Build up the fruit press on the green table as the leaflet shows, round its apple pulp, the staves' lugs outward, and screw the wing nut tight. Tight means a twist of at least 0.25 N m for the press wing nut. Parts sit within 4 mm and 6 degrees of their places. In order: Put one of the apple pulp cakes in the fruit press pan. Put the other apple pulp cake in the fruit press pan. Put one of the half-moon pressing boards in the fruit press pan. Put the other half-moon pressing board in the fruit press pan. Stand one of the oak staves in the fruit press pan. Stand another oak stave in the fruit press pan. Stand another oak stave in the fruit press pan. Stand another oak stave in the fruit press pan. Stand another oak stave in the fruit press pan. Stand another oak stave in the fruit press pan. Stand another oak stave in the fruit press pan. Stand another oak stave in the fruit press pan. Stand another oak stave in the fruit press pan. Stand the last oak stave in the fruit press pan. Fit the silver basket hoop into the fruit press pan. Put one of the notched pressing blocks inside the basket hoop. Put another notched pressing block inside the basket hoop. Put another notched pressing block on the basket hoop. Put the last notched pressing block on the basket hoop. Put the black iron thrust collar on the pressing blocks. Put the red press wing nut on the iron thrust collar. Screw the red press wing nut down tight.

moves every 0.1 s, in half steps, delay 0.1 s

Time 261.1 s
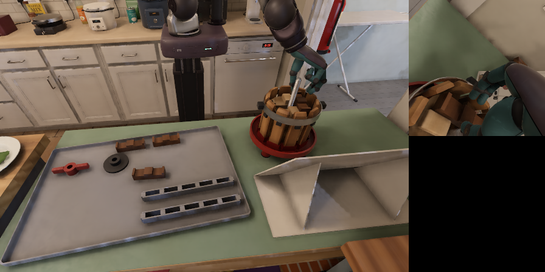C543 R574574396499598482600500495032t516522624i523570626m506569625r490542556l478541551e510463460

R459402488498514501500
R423440472498526501500t498501500i501501500r500500501l500500501
R389472462498538501500t500502500m500501500r500500503l500500503
R363502453498548501500t501502500r500499503l500499503
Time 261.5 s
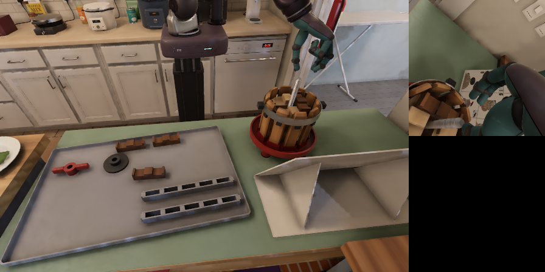C543 R569559394498598481599500488033t514521624i523570626m506569625r490542556l478541551e506459467

R352526449498552501500r500499507l501498505
R349552448497552502500r500499505
R351572447497552502500r500499504l500500503e474504464
R351584450497552502500r500500502l500500502
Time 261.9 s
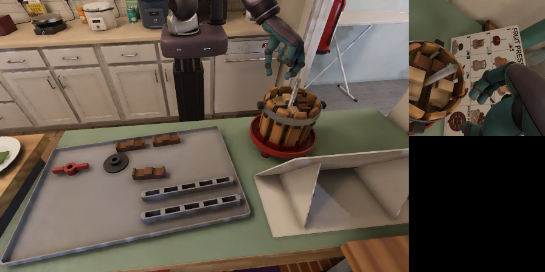C543 R543564384491598482591500458032t515523624i524571626m506570625r490540563l478539557e499457467

R351588450497552502500r500500502
R351590450497552502500
R351592450498552504500l501500501
R351592450498554504500e514542421
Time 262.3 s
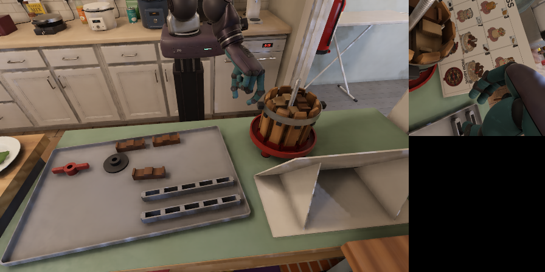C543 R522576377486598483577500436032t515523624i524571626m506570625r490540565l478539559e495459459

R351590450498554504500
R351588447496552505500
R351586444496552505500
R351588444495552504500
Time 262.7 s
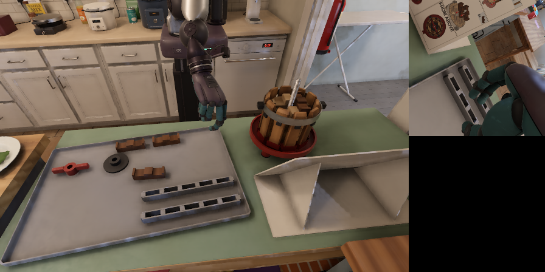C543 R498592369480597488555501416032t515523624i524571626m506570625r490540566l479539559e498467445

R351588444495552504500
R351588444496552505500
R358586447496550505500e507608414
R382580456498542504500e503602426
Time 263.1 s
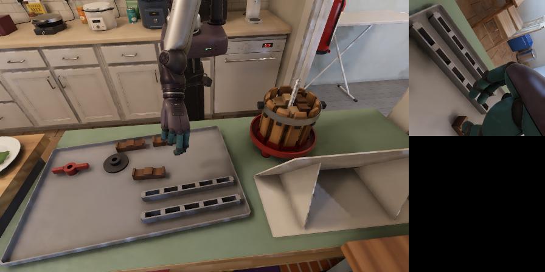C543 R473607360475597494528501404032t515523624i524571626m506570625r490540566l479539559e502482430

R412570467497530502500e502590442
R449548480497518502500
hold
R490508497
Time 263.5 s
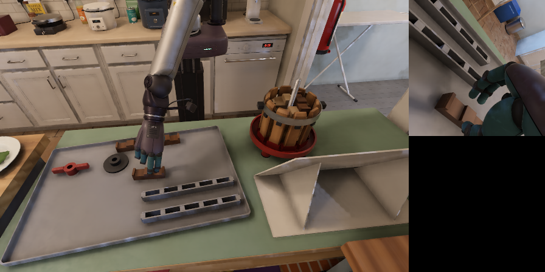C543 R457619355472596499508501400032t515523624i524571626m506570625r490540566l479539559e501496419

hold
hold
hold
R500512500499500498500t500498500i500503500m500503500
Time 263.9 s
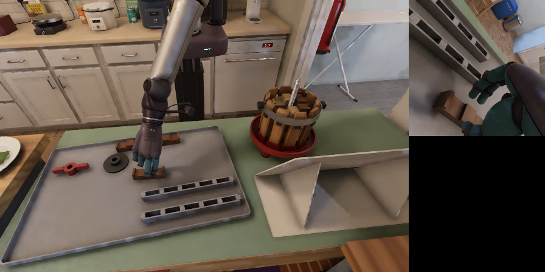C543 R456620354472596498507500400032t515523624i524571626m506570625r490540566l479539559e502498418

R500528500
R500540500
R500542500
R500528500
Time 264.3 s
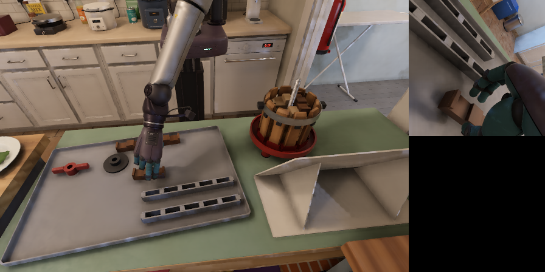C543 R456624354472596498507500400037t514521624i524573626m507573625r490540566l479539559e503502417

hold
hold
hold
hold
R498500501t501505500i500494500m500495500
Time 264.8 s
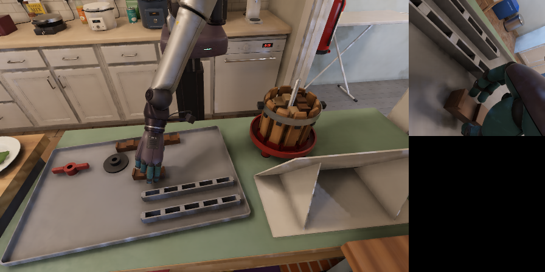C543 R456627354472596498507500400037t514521624i524573626m507573625r490540566l479539559e504505415

hold
Rt500505500i500494500m500495500
Rt500504500i500494500m500495500
Rt500504500i500494500m500495500
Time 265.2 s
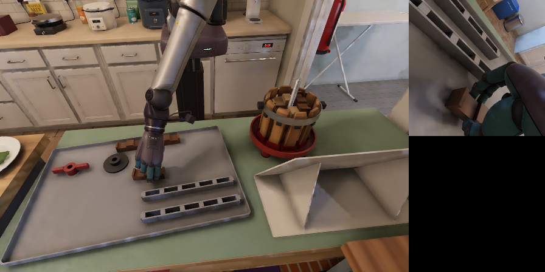C543 R456627354472596498507500400026t515526624i524567626m506567625r490540566l479539559e504505415

Rt500499500i500499500m500495500
Rt501508498i499496499m500498499
Rt502518495i499492497m499495497r500500497l500500497
Rt502525492i498489496m499492496
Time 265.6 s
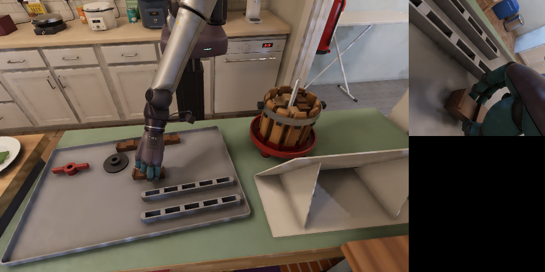C543 R456627354472596498507500400024t515526624i524565626m507565625r490540566l479539559e504505415

Ri498488496m499491496r500500497
R500490503m500490496r500500497l501501498
R500472503l501501498
R498456501r500500497l501501498
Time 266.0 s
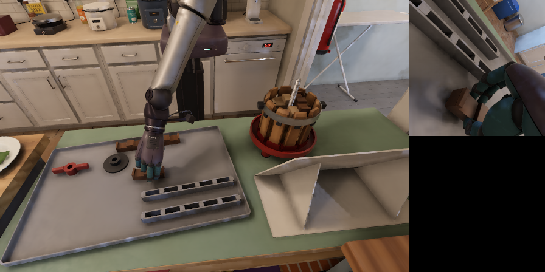C543 R456626354472596498507500400022t515528624i523565625m506565625r490540561l479540555e504504416

R497444502r500500497l500500498
R498450501
R497466502r500501497l500500498
hold
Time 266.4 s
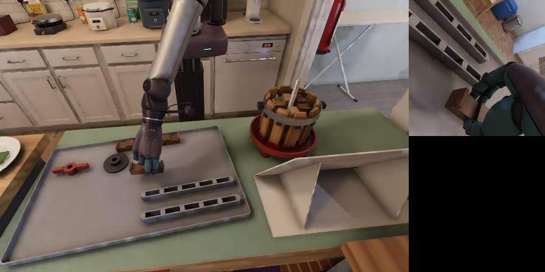C543 R456619354472596498507500400022t515528624i523565625m507565625r490540559l479540553e501498418

hold
Rr500501499l500501499
hold
R505496504500502500500
R531482512500514500500r499502499
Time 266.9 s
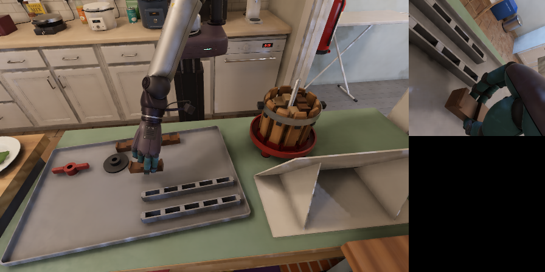C543 R456618354473596498507500400022t515528624i523565625m507565625r490542556l478541551e500496419

R562462522500530500500
R601442534500546500500
R629426545500560500500
R645418551500566500500
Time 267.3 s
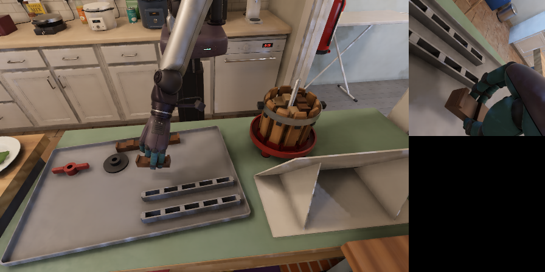C543 R464613356473596502493500400022t515528624i523565625m507565625r490543556l478542551e510492425

R651416556500570500500e613472623
R653414555501570502500e590478615
R650412555501572502500e570484600
R650412555503572500500e555494583
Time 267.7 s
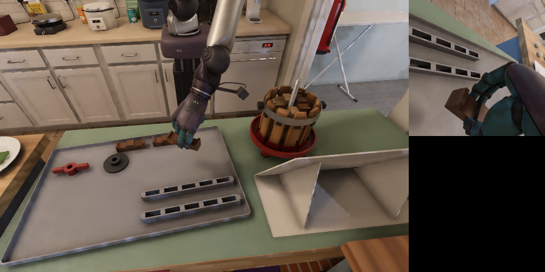C543 R488600364475596511457500410022t515528624i523565625m507565625r490543556l478542551e530487444

R651412556502572499500e545502566
R653412555503572500500e538510549
R651414556503572500500
R650418555503570500500
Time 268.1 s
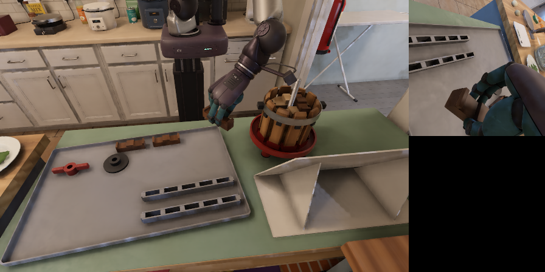C543 R513586373482596520425500434022t515528624i523565625m507565625r490543556l478542551e538487457

R649426556503570500500
R650450557503572500500
R650480557502572499500
R629510550503562500500
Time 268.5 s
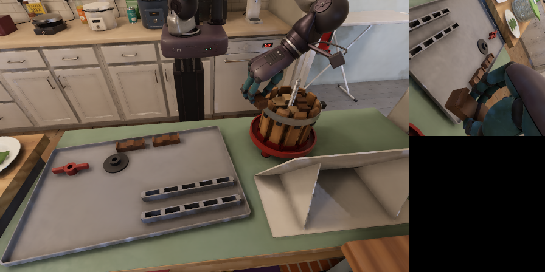C543 R538574381492596526405500468022t515528624i523565625m507565625r490543556l478542551e543492458

R600530539503548500500
R559528527503530500500
R527516513502516499500
hold
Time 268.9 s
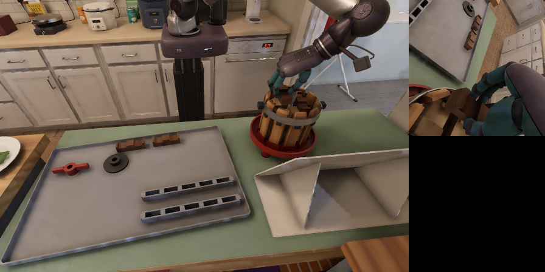C543 R557577388499596528400500497022t515528624i523565625m507565625r490543556l478542551e546502453

R500500503
hold
hold
R500512507489506498500
R501526512479510498500
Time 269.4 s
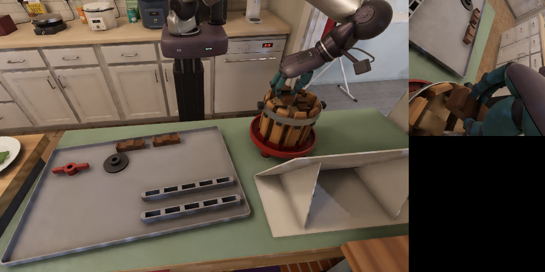C543 R558578388500596528400500500022t515528624i523565625m507565625r490543556l478542551e547503452

R502536513480508500500
R501538509
R501530504
R501518502
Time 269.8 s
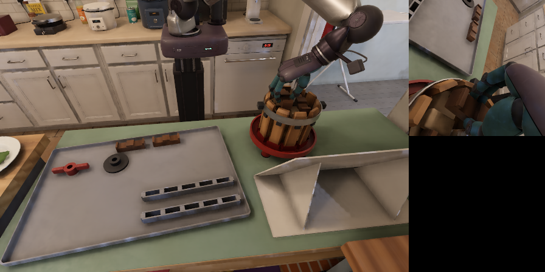C543 R559583389502598519400501504022t515528624i523565625m507565625r490543556l478542551e548503456

R501510502
R501508502
R500506503
hold
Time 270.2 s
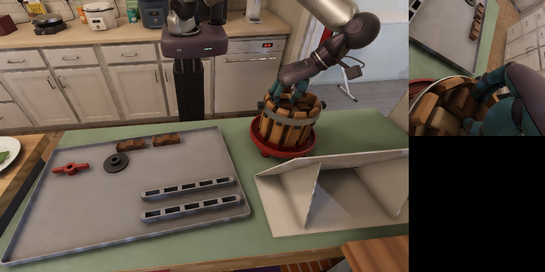C543 R560586389501598519400501504022t515528624i523565625m507565625r490543556l478542551e549505456

hold
hold
Rt502517495i499491497m499492497
Rt501506499i500497499m500497499
Rt500499500i500501500m500501500
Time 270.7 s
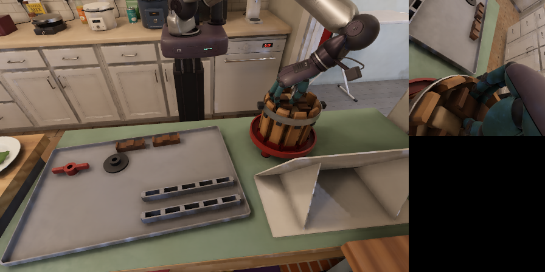C543 R560587389501598519400501504022t515528624i523565625m506565625r490543556l478542551e549505456

Rt500497500i500503500m500503500
Rt499496500i500503500m500503500
Rt499497500
hold
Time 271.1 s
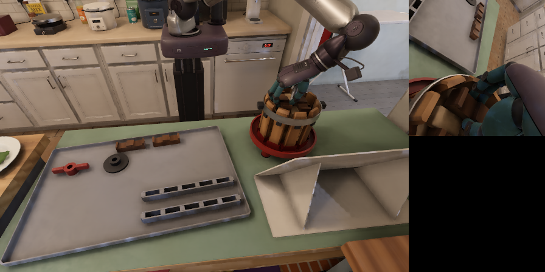C543 R560587389501598519400501504027t516526624i524568625m506568625r490543556l478542551e549505456

Ri499501500
R497492502t498497500
R497464502t498496500i500502500
R497428502i500501500
R497388502
